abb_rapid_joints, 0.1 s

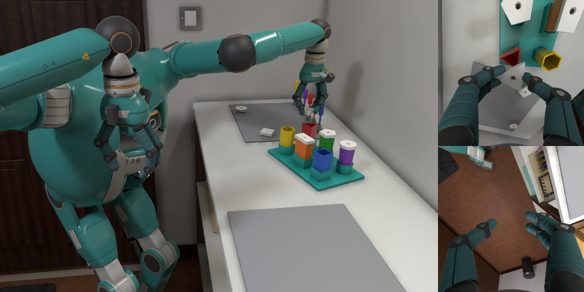R joints 115 90 -58 117 116 -106 41, 401 -273 1068, 0 -1 -100, 95 31 0, 48, tips 0 -33 145, 12 32 147, -12 33 146. L joints 134 4 104 103 -106 -93 -16, 457 413 991, 0 0 -100, -46 -89 0, 31, tips 0 27 145, 12 -17 147, -12 -24 146. Torso joints 406. Base. Camera 922 -712 1434, -53 73 -44, 81 59 1
T_ROB_R: MoveAbsJ [114.6,89.8,-58.0,117.0,116.3,-106.2,41.2], vmax, fine, tool0;
T_ROB_R: g_MoveTo 48.3;
T_ROB_R: Set_thumb [0.0,-33.2,145.2];
T_ROB_R: Set_index [11.5,32.0,146.6];
T_ROB_R: Set_middle [-11.5,32.6,146.2];
T_ROB_L: MoveAbsJ [134.1,4.3,103.8,102.9,-105.7,-92.7,-16.1], vmax, fine, tool0;
T_ROB_L: g_MoveTo 30.9;
T_ROB_L: Set_thumb [0.0,27.2,145.2];
T_ROB_L: Set_index [11.5,-17.5,147.0];
T_ROB_L: Set_middle [-11.5,-24.2,146.4];
Set_torso [405.7];
Set_base [0.0,0.0,0.0];

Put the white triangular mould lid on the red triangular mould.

T_ROB_R: MoveAbsJ [114.5,89.8,-58.0,117.0,116.2,-106.1,41.1], vmax, fine, tool0;
T_ROB_R: Set_thumb [0.0,-33.3,145.1];
T_ROB_R: Set_index [11.5,32.3,146.1];
T_ROB_R: Set_middle [-11.5,32.3,146.2];
T_ROB_L: MoveAbsJ [133.7,3.3,105.0,101.1,-104.4,-92.6,-14.7], vmax, fine, tool0;
T_ROB_L: g_MoveTo 15.9;
T_ROB_L: Set_thumb [0.0,18.3,143.3];
T_ROB_L: Set_index [11.5,-10.4,145.0];
T_ROB_L: Set_middle [-11.5,-19.1,145.4];
Set_base [-0.1,0.0,0.0];
